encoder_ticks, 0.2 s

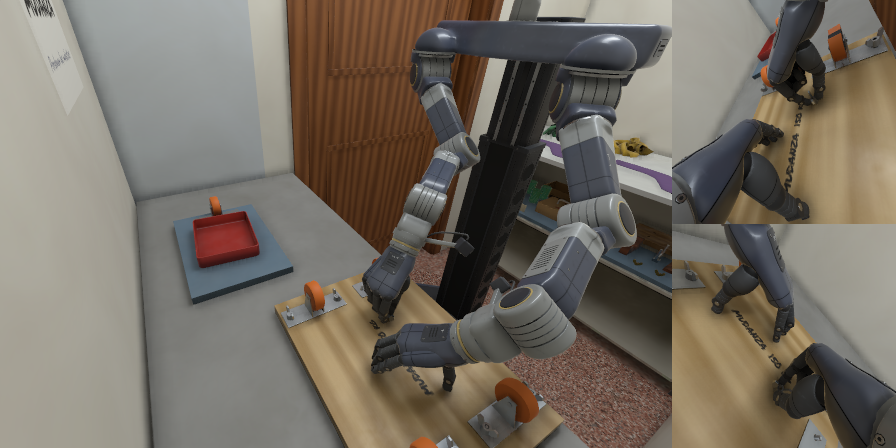R joints -60 59 55 40 -56 -50 19, 571 187 35, 0 0 -100, 97 23 0, 2, tips 15 35 124, 16 58 125, 7 45 63, -10 42 56, -22 42 51. L joints 36 59 -49 34 78 -74 -80, 618 304 32, 3 -2 -100, -48 88 -3, 96, tips 16 11 122, 21 -106 124, 4 -106 125, -13 -107 122, -28 -104 102. Torso joints 593. Base. Camera 929 486 539, -50 -68 -54, -81 58 3
1370,2723,2671,2498,1408,1479,2267,2,15,35,124,16,58,125,7,45,63,-10,42,56,-22,42,51,2458,2725,1495,2439,2941,1206,1137,96,16,11,122,21,-106,124,4,-106,125,-13,-107,122,-28,-104,102,593,0,0,2048

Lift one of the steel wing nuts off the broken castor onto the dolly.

1374,2726,2670,2491,1406,1479,2268,3,15,34,124,16,60,125,7,45,63,-11,42,56,-22,42,51,2443,2724,1488,2413,2932,1217,1139,96,19,7,123,21,-106,124,0,-108,126,-13,-107,122,-28,-104,102,592,0,0,2048
